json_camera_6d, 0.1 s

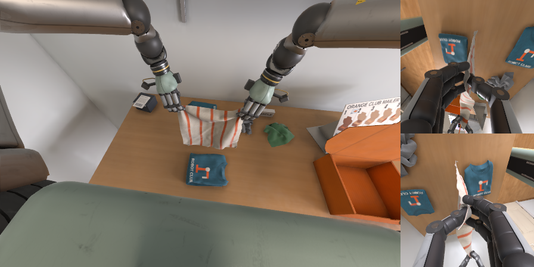R 175 -75 534, -29 63 72, -12 73 -68, 0, tips 0 -4 143, 23 1 145, 0 11 148, -23 1 145. L -92 -109 554, 25 68 69, 12 -73 67, 0, tips 0 5 143, 23 -5 145, 0 -11 147, -23 -5 144. Base. Head 7 57. Camera 1567, 0 -54 -84
{"right": {"position": [0.175, -0.075, 0.534], "rotation": [0.951, 0.282, 0.131, -0.122, 0.726, -0.676], "gripper": 0.000, "thumb": [0.000, -0.004, 0.143], "index": [0.023, 0.001, 0.145], "middle": [0.000, 0.011, 0.148], "ring": [-0.023, 0.001, 0.145]}, "left": {"position": [-0.092, -0.109, 0.554], "rotation": [-0.960, 0.084, 0.266, 0.121, -0.732, 0.670], "gripper": 0.000, "thumb": [0.000, 0.005, 0.143], "index": [0.023, -0.005, 0.145], "middle": [0.000, -0.011, 0.147], "ring": [-0.023, -0.005, 0.144]}, "base": [0.000, 0.000, 0.000], "head": [0.129, 0.999]}

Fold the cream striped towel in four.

{"right": {"position": [0.175, -0.075, 0.534], "rotation": [0.950, 0.282, 0.131, -0.122, 0.726, -0.676], "gripper": 0.000, "thumb": [0.000, 0.001, 0.141], "index": [0.023, 0.002, 0.145], "middle": [0.000, 0.002, 0.144], "ring": [-0.023, 0.002, 0.145]}, "left": {"position": [-0.092, -0.109, 0.554], "rotation": [-0.960, 0.084, 0.266, 0.121, -0.732, 0.670], "gripper": 0.000, "thumb": [0.000, 0.001, 0.141], "index": [0.023, -0.005, 0.145], "middle": [0.000, -0.005, 0.145], "ring": [-0.023, -0.005, 0.145]}, "base": [0.000, 0.000, 0.000], "head": [0.130, 0.998]}
